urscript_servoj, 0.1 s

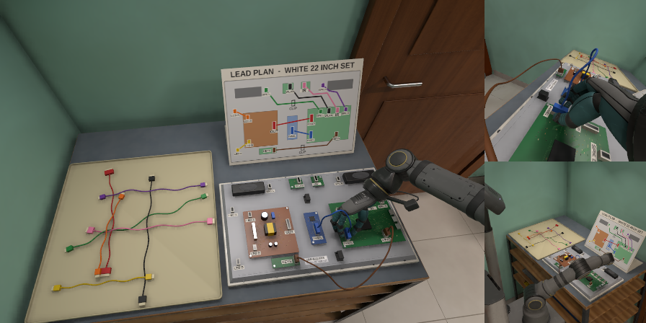R joints 28 54 42 75 13 80 -77, 460 110 897, -48 12 -87, 6 99 10, 19, tips 13 23 104, 18 55 105, 4 55 105. Torso joints 503. Base. Camera 208 414 1601, 58 -7 -81, -12 -99 0
servoj([0.4941, 0.9509, 0.7359, 1.3139, 0.2334, 1.3975, -1.3387])
rq_move(195)
set_thumb([0.013, 0.023, 0.104])
set_index([0.018, 0.055, 0.105])
set_middle([0.004, 0.055, 0.105])
set_torso([0.503])
set_base([0.000, 0.000, 0.0000])

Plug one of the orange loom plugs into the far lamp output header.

servoj([0.4737, 0.9619, 0.7321, 1.2339, 0.2333, 1.4425, -1.3087])
set_thumb([0.013, 0.024, 0.104])
